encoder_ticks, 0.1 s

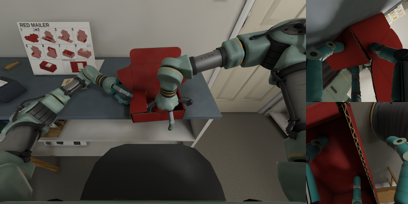R joints 106 20 -113 115 -105 80 109, 416 -52 818, 0 2 -100, -74 67 1, 120, tips 0 -68 147, 59 34 146, -59 34 147. L joints 63 36 -63 65 -73 105 -38, 511 107 855, -34 -90 -27, 92 -38 10, 57, tips 0 37 147, 32 -19 147, -28 -21 146. Torso joints 238. Base. Head 0 49. Camera 103 1 1271, 66 0 -75, 0 -100 0
3260,2280,768,3351,853,2959,3287,120,0,-68,147,59,34,146,-59,34,147,2763,2454,1335,2792,1217,3240,1615,57,0,37,147,32,-19,147,-28,-21,146,238,0,0,2048,2049,2601

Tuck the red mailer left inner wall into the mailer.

3252,2276,758,3353,837,2954,3298,121,0,-68,146,59,34,146,-59,34,147,2760,2457,1330,2798,1206,3227,1615,41,0,37,146,31,-18,146,-16,-18,142,238,0,0,2048,2049,2601
